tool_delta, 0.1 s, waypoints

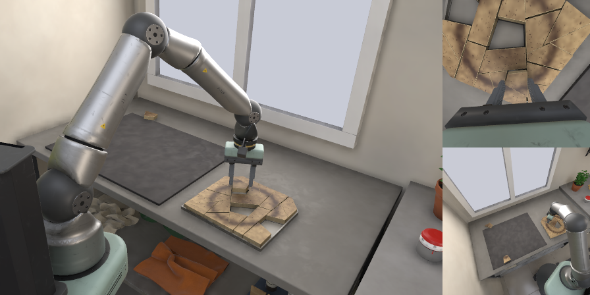R 101 637 1008, 0 100 -1, -100 0 6, 48. Base. Camera 685, 3 46 89, 100 -6 0

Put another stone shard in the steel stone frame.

R500500502500500499490 B500500500
